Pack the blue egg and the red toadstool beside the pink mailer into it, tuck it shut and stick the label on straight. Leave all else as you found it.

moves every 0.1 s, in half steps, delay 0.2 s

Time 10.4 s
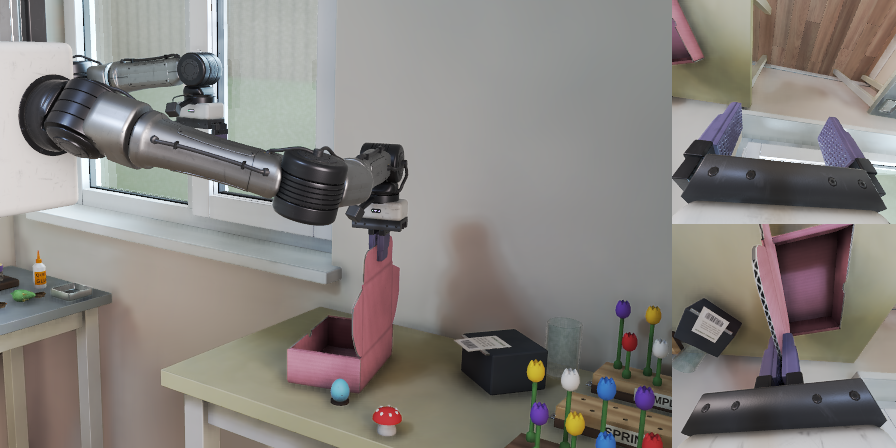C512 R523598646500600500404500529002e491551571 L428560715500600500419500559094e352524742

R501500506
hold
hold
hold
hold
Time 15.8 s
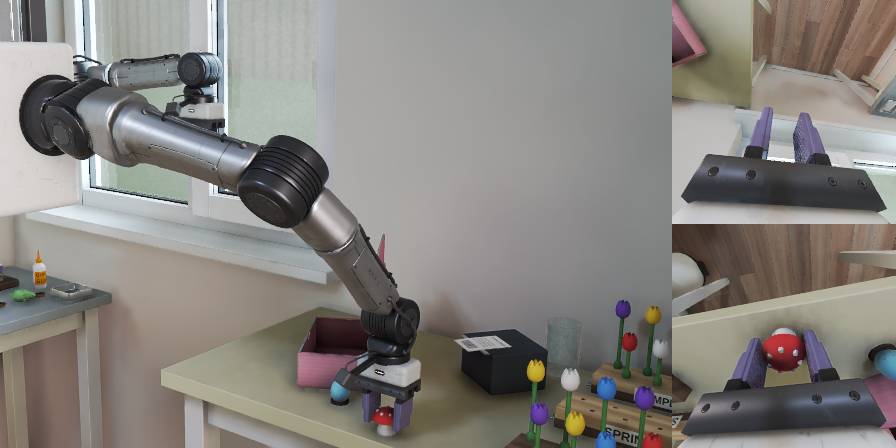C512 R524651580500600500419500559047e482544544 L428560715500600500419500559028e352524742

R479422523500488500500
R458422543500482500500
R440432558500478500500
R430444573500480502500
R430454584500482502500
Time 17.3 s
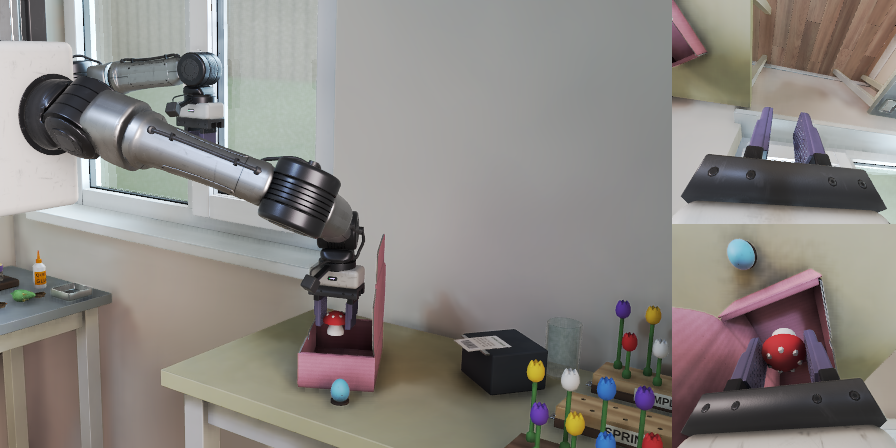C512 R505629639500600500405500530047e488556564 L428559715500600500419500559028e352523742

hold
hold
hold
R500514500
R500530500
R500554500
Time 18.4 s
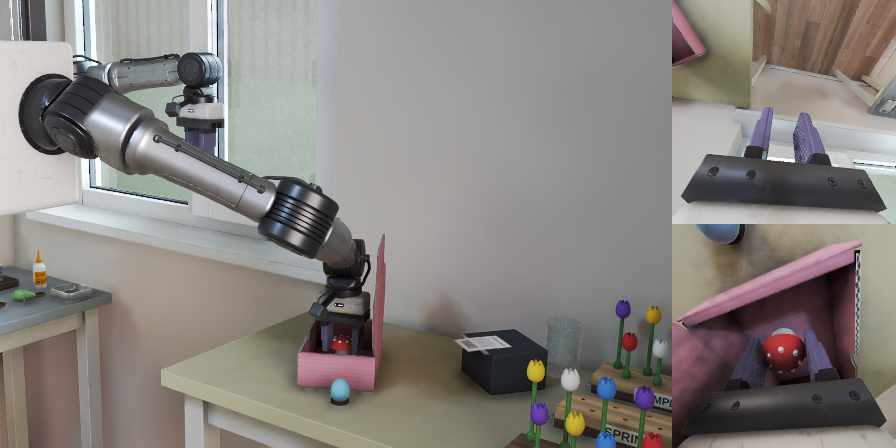C512 R506646641500600500405500530047e486566571 L428560715500600500419500559028e352523742

R502514500
R500510500
hold
hold
hold
hold
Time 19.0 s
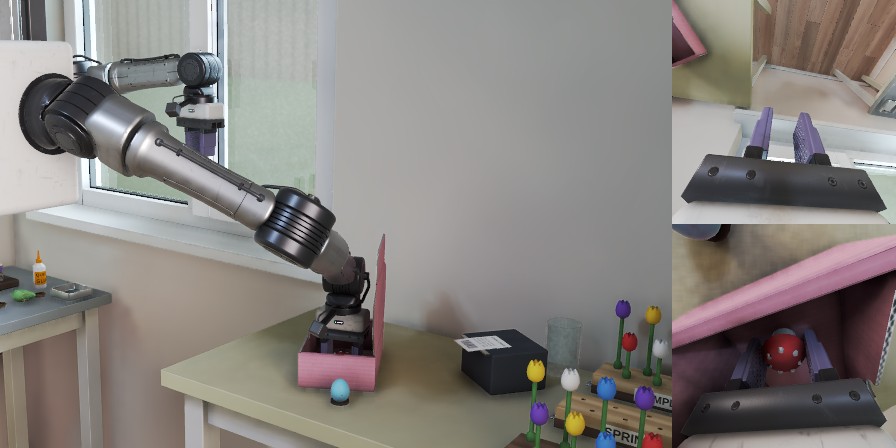C512 R506651641500600500405500530047e486568572 L429560715500600500419500559028e352523742

hold
hold
R502498500
hold
R500500500
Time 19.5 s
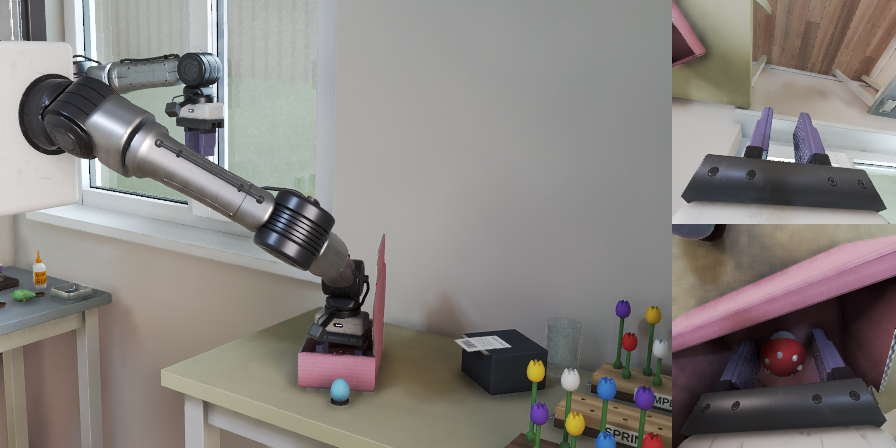C512 R506652641500600500405500530064e485568572 L428560715500600500419500559028e352523742

hold
R500492500
R500478500
R500456500
R500432500
R496416488499494496494
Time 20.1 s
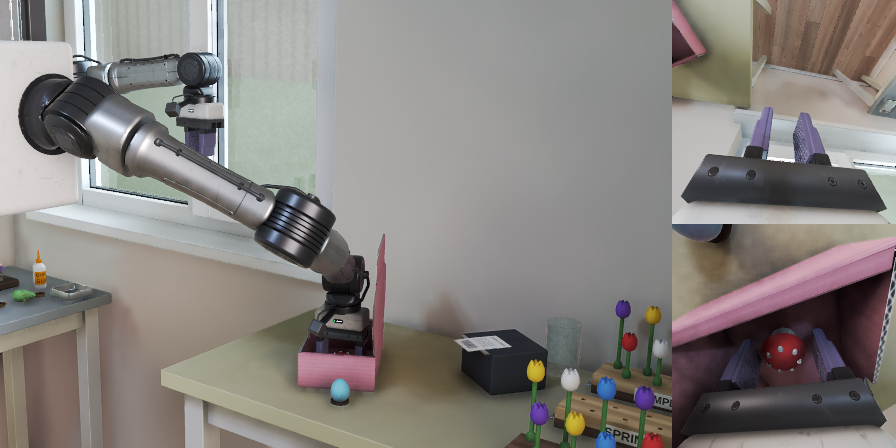C512 R506648641500600500405500530064e486566571 L428560715500600500419500559028e352523742

R490412473499486494500
R484424450500478490500
R483444426500470486500
R486472407498464484500
R490500396498462484500
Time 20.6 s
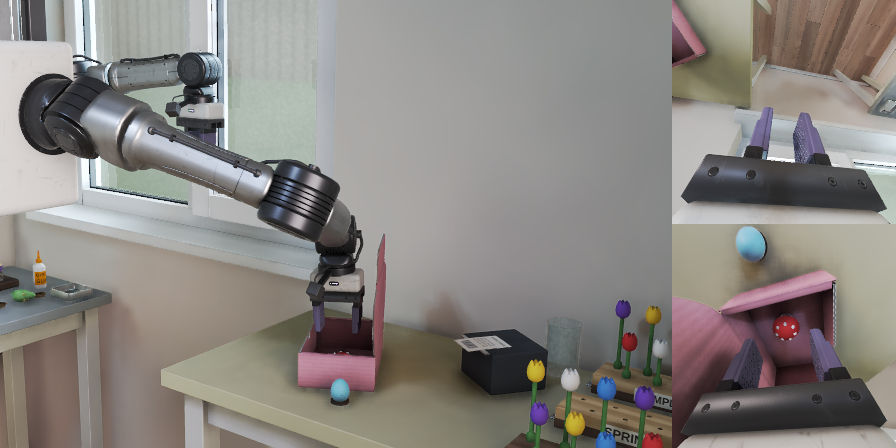C512 R504629634506600501402506519058e487555561 L429560715500600500419500559028e352523742

R498522405500464486500
R501534425500470488500
R503530453498478490500 L500500500
R503520479499488494500
R503510493
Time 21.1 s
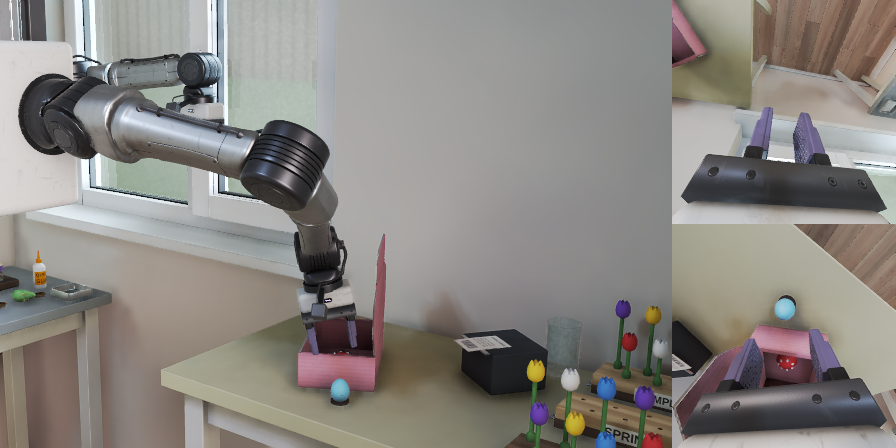C512 R502632610519598503403520487058e483539544 L428560715500600500419500559028e352523742

hold
hold
hold
R502512500500500500460
R504526499500498500460
R506548499500498500460
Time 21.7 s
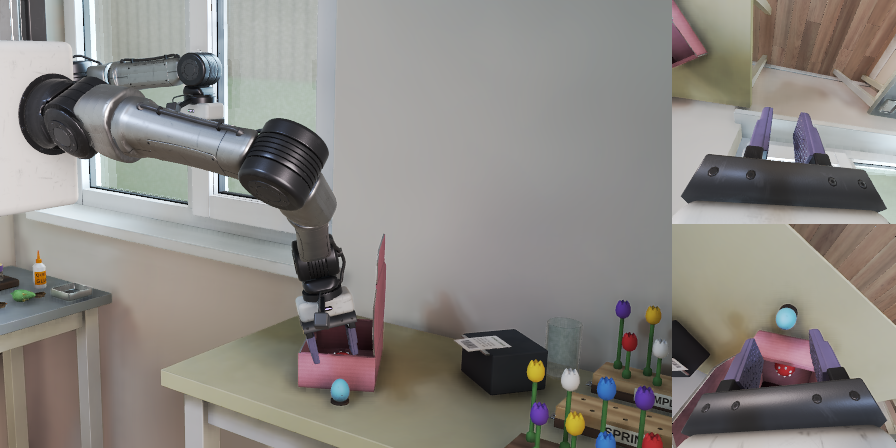C512 R503634609520598504403521485058e483540544 L428560715500600500419500559028e352523742

R510562500
R512568500500502500460
R512562500500502500460
R510544500
R504534499
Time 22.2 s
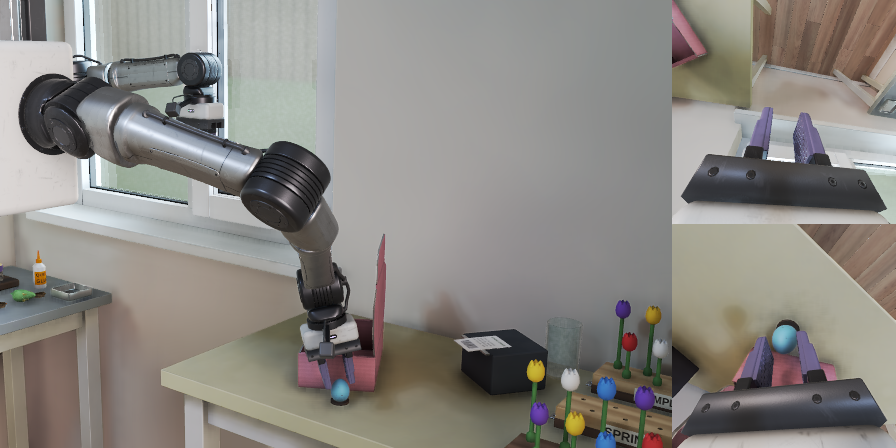C512 R506648610520598504403521485029e483549548 L428560715500600500419500559028e352523742

R504534499498500498500
hold
hold
hold
hold
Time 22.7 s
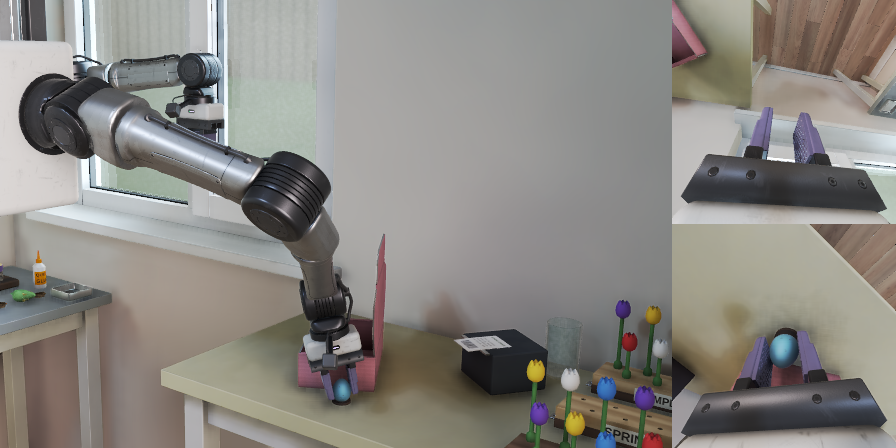C512 R506651610521598504403521485032e483551549 L429560715500600500419500559028e352524742

R500508498
R500498498
R500476498
R498450502500502500500
R496426513500510500500
R488416530500518500500
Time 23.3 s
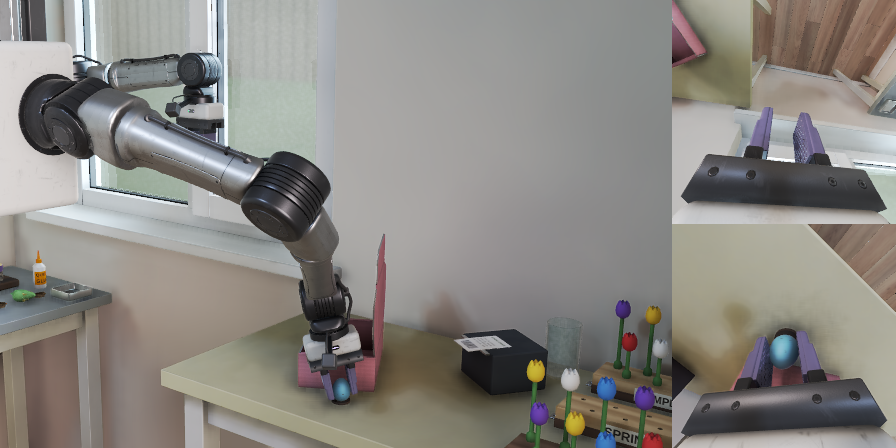C512 R506649610521598503403521485032e483548548 L428560715500600500419500559028e352523742

R488418554500524500500
R493426576500530500500
R502442595500530500500e518534552
R510460608500528500500e521548574
R516480615500524500500e520558592
